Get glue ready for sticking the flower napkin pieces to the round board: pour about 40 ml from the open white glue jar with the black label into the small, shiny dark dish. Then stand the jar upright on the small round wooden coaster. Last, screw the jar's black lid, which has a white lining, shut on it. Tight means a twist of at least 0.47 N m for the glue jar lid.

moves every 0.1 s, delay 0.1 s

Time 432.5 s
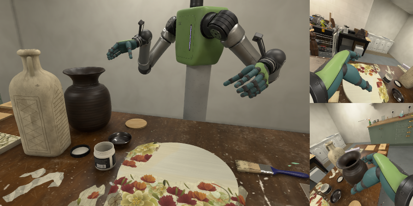C520 R455529508487557419401492511096t515488623i521606624m504606625r487607622l472604602e482563607 L562539403414550496505518598096t515512623i521394624m504394625r487393622l472396602e643552499

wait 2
Li501500500r500511501l500502501
Li502500500m501500500r500542494l502524507
Lm502500500r502564467l506554496
Lr503552448l507562468
Li501500500r502525456l504539454
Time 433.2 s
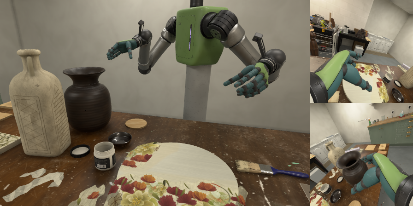C520 R455529508487557419401492511096t515488623i521606624m504606625r487607622l472604602e482563607 L562539403414550496505518598096t515512623i523395624m505394625r488436614l474422609e643552499

Ll502512462
Lr500500495
Li500502501r500499495l501499494
L493506498501501500500t500495501i500505501m500505500
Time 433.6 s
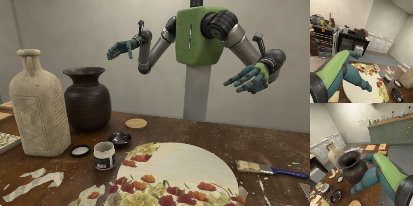C520 R455529508487557419401492511096t515488623i521606624m504606625r487607622l472604602e482563607 L562539403414550496505518598096t515512623i524395624m506394625r490461571l479461562e643552499

L481515495503503500500l500500499
L468523493503503500500t500496501m500505500
L459529492503502499500t500495501i500502500m500501500r500500499
L453532493503502498500t500499500i501500500m500501500
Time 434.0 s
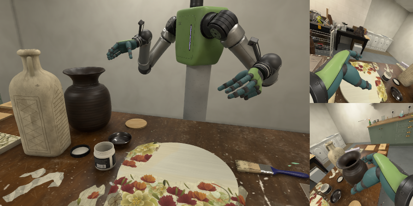C520 R455529508487557419401492511096t515488623i521606624m504606625r487607622l472604602e482563607 L554544401414550500508515599093t515508624i524400625m506399625r490460567l479461560e640555494

L450534493503501498500i500499500
L449533494502500498500i500499500
L448532496502500497500t500501500
L447531497502500497500
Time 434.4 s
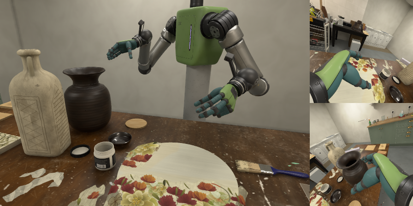C520 R455529508487557419401492511096t515488623i521606624m504606625r487607622l472604602e482563607 L533559398415552503510510599092t515506624i524399625m506399625r490460566l479461560e627565485

L447531498502499497500
L447530498502499496500
L447530499502498496500
L447529499502498496500e457510492
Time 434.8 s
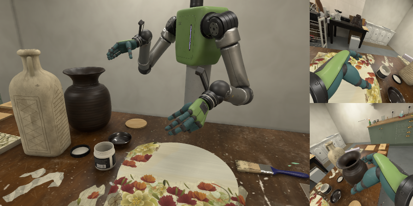C520 R455529508486557419401492511096t515488623i521606624m504606625r487607622l472604602e482563607 L510572397417556505510507599092t515507624i524400625m506399625r490460566l479461560e607574481

L447529500502498496500e464505486
L451528499502497495500e465503487
L455526500502497495500e466502489
L460523500502497496500e469500490
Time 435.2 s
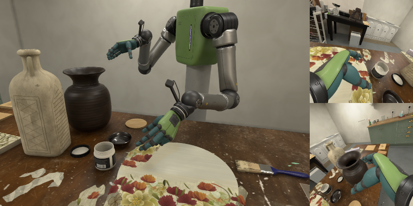C520 R455529508486557419401492511096t515488623i521606624m504606625r487607622l472604602e482563607 L488585396421561504507503600092t515507624i524400625m506399625r490460566l479461560e589577476

L466521500502497496500e474498489
L472518500501498497500e479498491
L478514500e482499496
L486510500
